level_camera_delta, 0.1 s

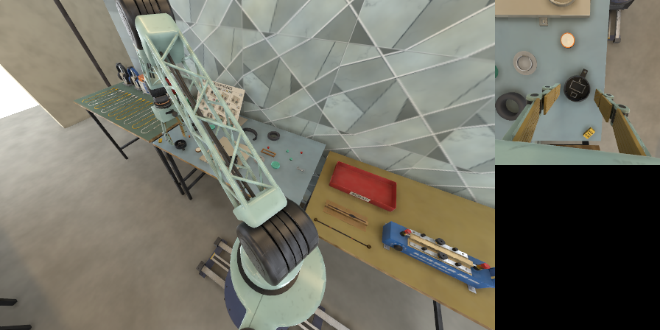R -473 720 876, 2 100 -1, -63 0 -78, 93. Base. Camera 792, 0 75 66, 100 0 0

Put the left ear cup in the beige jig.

R500504501501500502500
